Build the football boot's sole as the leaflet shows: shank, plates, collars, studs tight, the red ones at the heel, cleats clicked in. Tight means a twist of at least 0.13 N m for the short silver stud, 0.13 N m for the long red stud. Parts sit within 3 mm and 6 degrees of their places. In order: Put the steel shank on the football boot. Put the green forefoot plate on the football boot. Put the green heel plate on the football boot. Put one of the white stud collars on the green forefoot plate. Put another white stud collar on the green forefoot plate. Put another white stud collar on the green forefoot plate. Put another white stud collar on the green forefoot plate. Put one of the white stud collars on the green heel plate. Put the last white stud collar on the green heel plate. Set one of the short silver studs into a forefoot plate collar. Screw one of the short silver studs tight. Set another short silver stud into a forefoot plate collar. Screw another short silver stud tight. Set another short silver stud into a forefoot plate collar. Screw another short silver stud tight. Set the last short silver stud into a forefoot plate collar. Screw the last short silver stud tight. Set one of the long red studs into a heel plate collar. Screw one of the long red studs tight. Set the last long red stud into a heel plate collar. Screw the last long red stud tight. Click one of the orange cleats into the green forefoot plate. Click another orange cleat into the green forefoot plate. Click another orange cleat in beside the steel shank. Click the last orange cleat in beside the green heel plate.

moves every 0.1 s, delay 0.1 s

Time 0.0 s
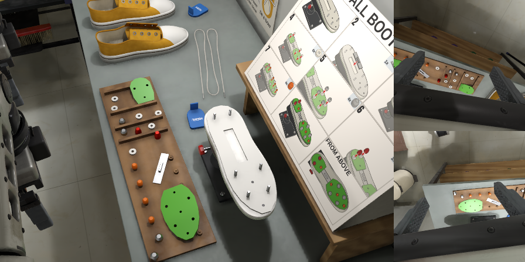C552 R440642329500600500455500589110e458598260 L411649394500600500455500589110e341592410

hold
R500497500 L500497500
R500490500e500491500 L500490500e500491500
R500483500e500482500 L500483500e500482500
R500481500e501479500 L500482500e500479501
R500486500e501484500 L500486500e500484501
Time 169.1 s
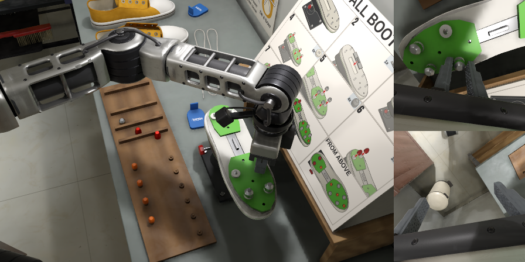C552 R465634272500600500509500600110e443593205 L534677365500600500527500596022e469632395

L500500500500475500500
L500500500500459500500
L500500500500447500500
L500500500500443500500e500498501
L500500500500442500500
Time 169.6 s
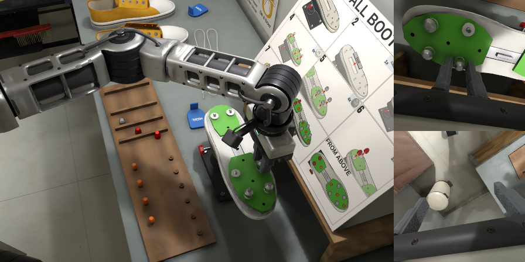C552 R465634272500600500509500600110e443593205 L534677365500600500458500591022e469632395

L500500500500441500500
L500501500500441500500
L500500500500442500500
L500500500500442500500
L500500500500441500500
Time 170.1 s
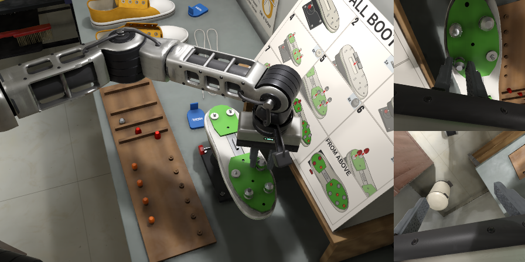C552 R465634272500600500509500600110e443593205 L534677365500600500400500502022e469632395

L500500500500441500500
L500500500500442500500
L500500500500442500500
L500500500500442500500
L500500500500442500500
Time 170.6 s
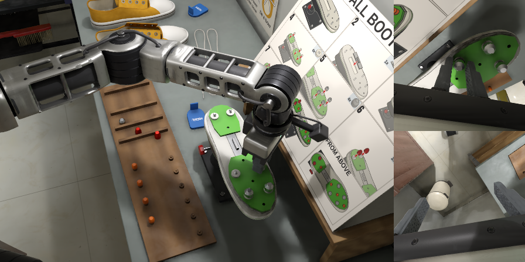C552 R465634272500600500509500600110e443593205 L534677365500600500455500411022e469633395

L500500500500441500500
L500500500500441500500
L500500500500442500500e500497501
L500500500500442500500
L500499500500441500500
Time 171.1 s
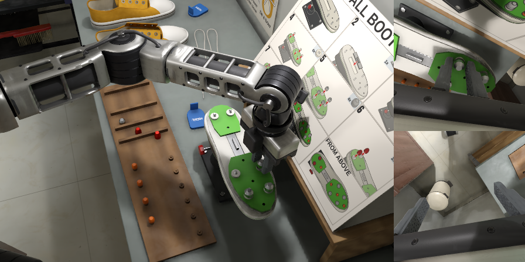C552 R465634272500600500509500600110e443593205 L534677365500600500561500421022e469633395

L500500500500441500500
L500501500500442500500
L500500500500442500500
L500500500500442500500
L500500500500444500500
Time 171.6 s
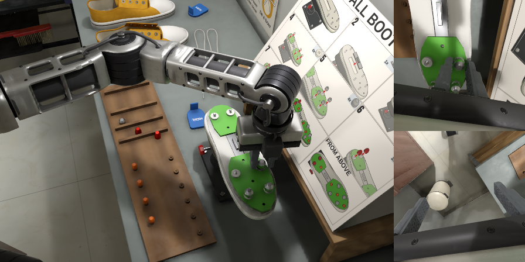C552 R465634272500600500509500600110e443593205 L534677365500600500598500520022e469633395

L500500500500454500500
L500500500500467500486
L500500500500482500500
hold
hold
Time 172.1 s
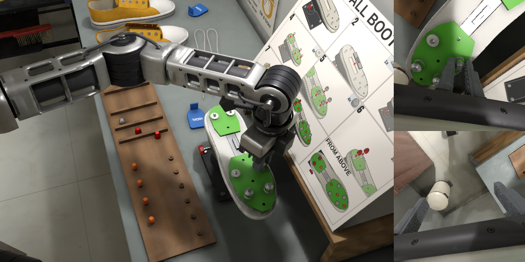C552 R465634272500600500509500600110e443593205 L534677365500600500567500575015e469634394

hold
hold
L500500500500512500500
L500500500500527500500
L500500500500541500500
L500500500500552500500
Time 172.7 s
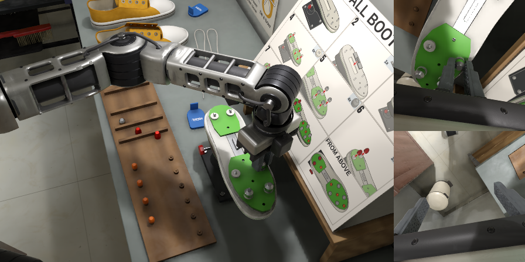C552 R465634272500600500509500600110e443593205 L534677365500600500585500553015e469634394

L500500500500557500500
L500500500500559500500
L500500500500559500500
L500500500500558500500
L500500500500558500500
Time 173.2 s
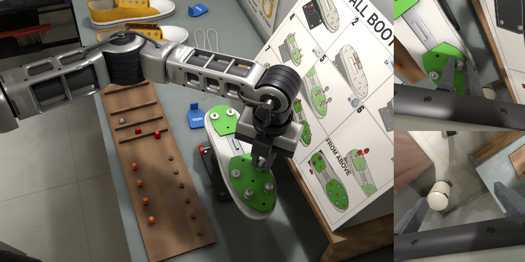C552 R465634272500600500509500600110e443593205 L534677365500600500586500449015e469633395

L500500500500559500500
L500500500500559500500
L500500500500558500500
L500500500500558500500
L500500500500559500500
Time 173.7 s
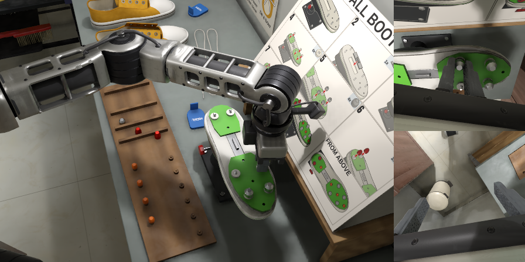C552 R465634272500600500509500600110e443593205 L534677365500600500491500400015e469633395

L500500500500559500500
L500500499500558500500
L500500499500558500500
L500500499500559500500
L500500499500559500500
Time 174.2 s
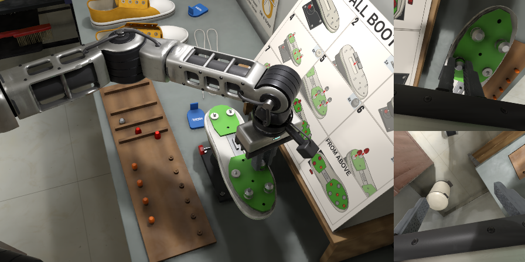C552 R465634272500600500509500600110e443593205 L534677365500600500407500464015e469632395

L500500499500558500500
L500500499500558500500
L500500499500559500500
L500500499500559501500
L500500499500558501500
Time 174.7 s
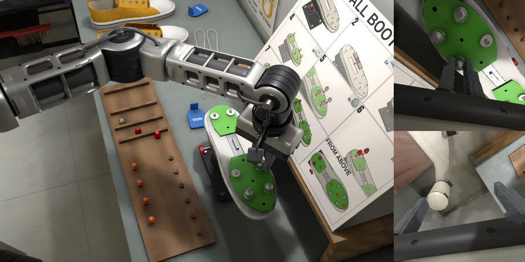C552 R465634272500600500509500600110e443593205 L534677365500600500427500569015e469632395

L500500499500558500500
L500500499500557500500
L500500500500546500500
L500500500500533500510
L500500500500518500507
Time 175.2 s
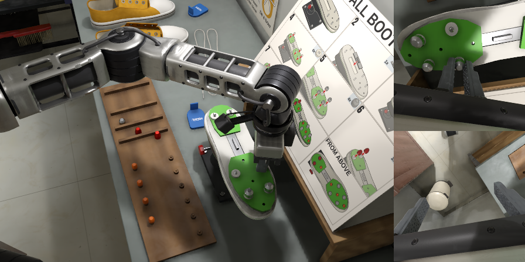C552 R465634272500600500509500600110e443593205 L534677365500600500517500599015e469631395

hold
hold
L500500500500498500500
L500500500500487500500
L500500500500474500500
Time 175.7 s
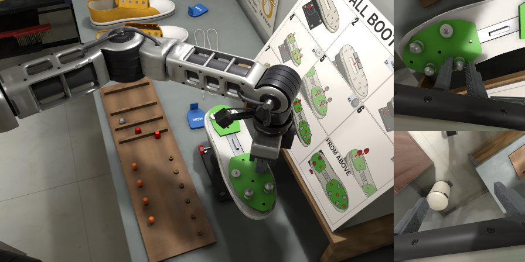C552 R465634272500600500509500600110e443593205 L534677365500600500523500597022e469631395

L500500500500459500500
L500500500500448500500
L500500500500443500500
L500500500500441500500
L500500500500441500500
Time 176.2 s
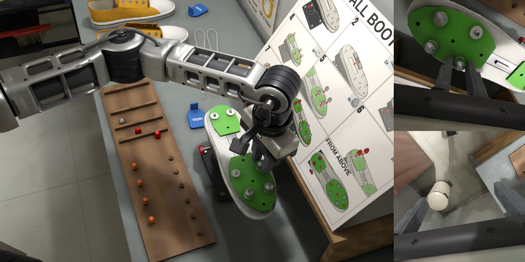C552 R465634272500600500509500600110e443593205 L534677365500600500439500579022e469632395

L500500500500442500500
L500500500500442500500e500498501
L500501500500442500500
L500500500499441500500
L500500500500441500500
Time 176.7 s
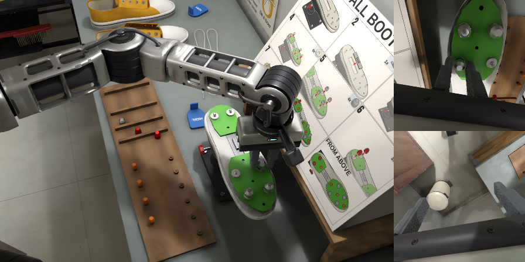C552 R465634272500600500509500600110e443593205 L534678365500600500402500479022e469632395

L500500500500442500500
L500500499500442500500
L500500500500441500500
L500500500500442500500
L500500500500442500500
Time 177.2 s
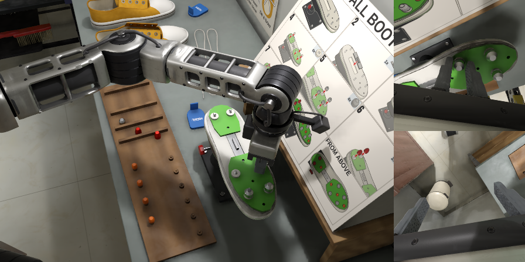C552 R465634272500600500509500600110e443593205 L534677365500600500477500403022e469632394

L500500500500441500500
L500500500501441500500
L499500500501442500500
L500500500500442500500
L500500501500442500500
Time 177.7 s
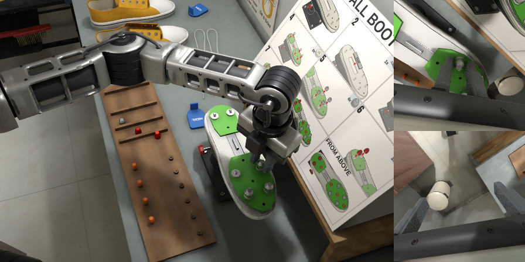C552 R465634272500600500509500600110e443593205 L534677365500600500577500436022e469633394

L500500500500442500500
L500500499500441500500e500499500
L500500500500441500500
L500500501500444500500
L500500500500454500500
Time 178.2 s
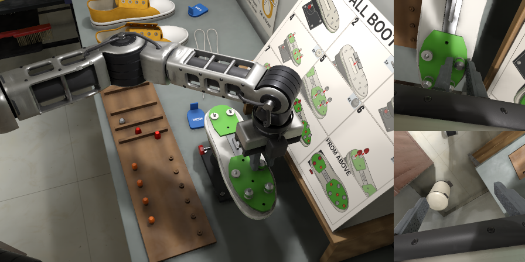C552 R465634272500600500509500600110e443593205 L534677365500600500591500542022e469634394

L500500500500467500486
L500500500500482500500
hold
hold
hold
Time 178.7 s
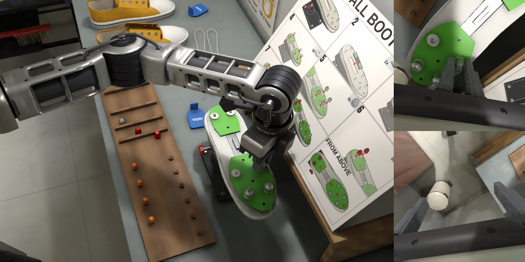C552 R465634272500600500509500600110e443593205 L534677365500600500566500575016e470634394

hold
L500500500500513500500
L500500500500527500500
L500500500500541500500
L500500500500553500500
L500501500500558500500
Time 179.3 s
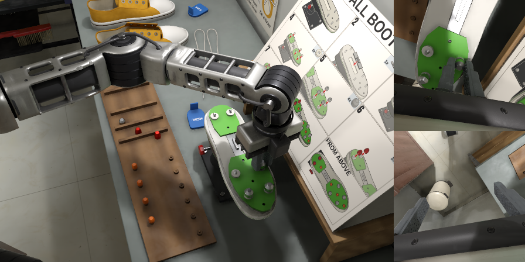C552 R465634272500600500509500600110e443593205 L534677365500600500594500535016e469634394

L500501500500558500500
L500500500500558500500
L500500500500558500500
L500500500500559500500
L500500500500559500500
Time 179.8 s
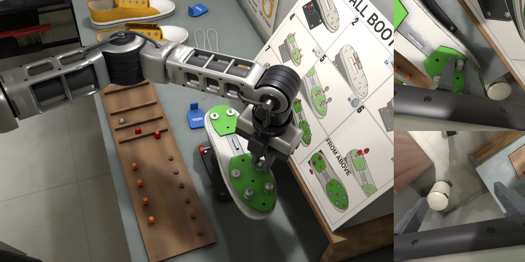C552 R465634272500600500509500600110e443593205 L534677365500600500573500431016e469633395

L500500500500558500500
L500501500500558500500
L500501500500559500500
L500501500500559500500
L500500500500558500500
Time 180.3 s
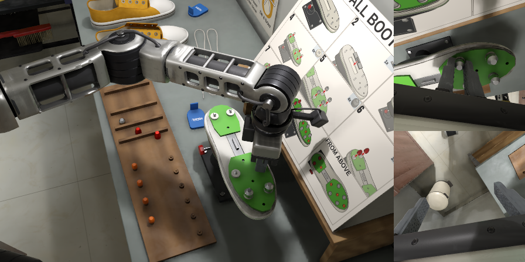C552 R465634272500600500509500600110e443593205 L534677365500600500469500405016e469633395

L500500500500558500500
L500500499500559500500
L500500499500559500500
L500501499500558500500
L500501499500558500500
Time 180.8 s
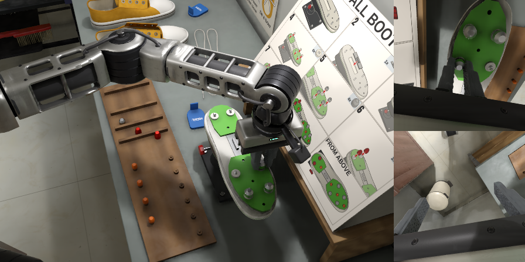C552 R465634272500600500509500600110e443593205 L534678365500600500401500486016e469632395

L500500499500559500500
L500500499500559500500
L500500499500559500500
L500500499500559500500
L500500499500558500500
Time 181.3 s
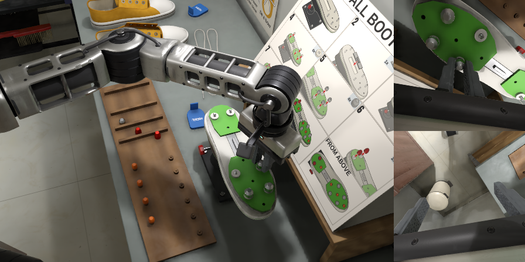C552 R465634272500600500509500600110e443593205 L534678365500600500445500583016e469632395

L500500499500556500500
L500500500500546500500
L500500500500533500510
L500500500500518500507
hold
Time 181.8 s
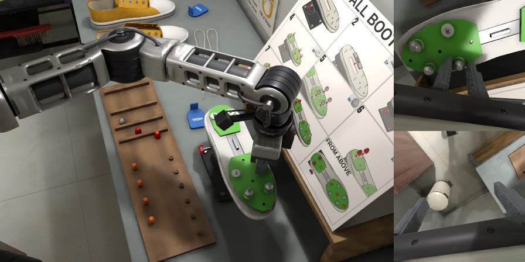C552 R465634272500600500509500600110e443593205 L534678365500600500525500597026e469632395

hold
L500500500500498500500
L500500500500487500500
L500500500500474500500
L500500500500459500500
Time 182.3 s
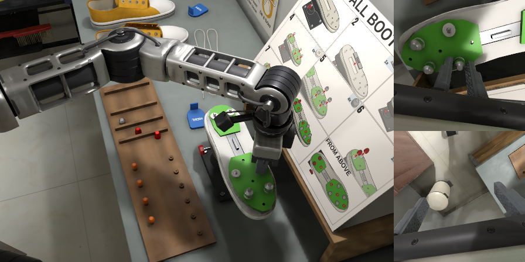C552 R465634272500600500509500600110e443593205 L534678365500600500513500599023e469632395

L500500500500448500500
L500500500500443500500
L500500500499441500500
L500500500499441500500e500498502
L500501500500442500500
